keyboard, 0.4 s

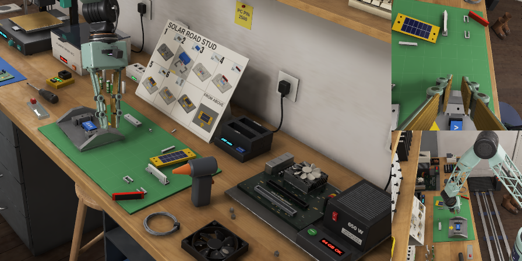R -221 878 1467, 11 89 -44, -84 -15 -52, 22. Base. Camera 977, 3 52 85, 100 -5 0

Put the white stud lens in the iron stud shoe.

> d66 r4 s65 i10 q1 j7 x1
